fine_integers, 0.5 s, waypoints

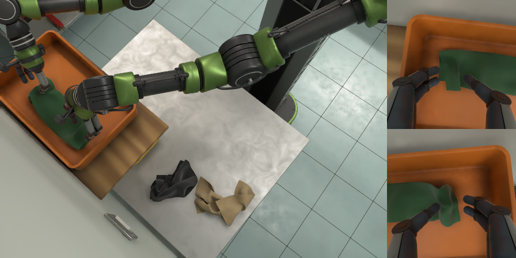R 729 -426 1208, 38 0 -93, 0 -100 0, 44, tips 0 -31 145, 12 30 146, -12 30 146. L 728 -222 1208, 38 0 -93, 0 -100 0, 45, tips 0 31 145, 12 -30 146, -12 -30 147. Base. Camera 729 210 2141, -21 -19 -96, -66 75 0
72858,-42637,120777,30829,49,6033,4417,0,-3117,14543,1152,3015,14615,-1151,3005,14644,72820,-22152,120801,30818,29,6055,4458,0,3136,14539,1152,-3036,14649,-1152,-3029,14663,0,0,0

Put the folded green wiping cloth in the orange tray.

72775,-42672,121475,30833,40,6028,4487,0,-3128,14564,1151,3027,14608,-1151,3070,14657,72695,-22077,121438,30831,32,6031,4463,0,3194,14532,1152,-3047,14642,-1151,-3115,14683,10,2,0
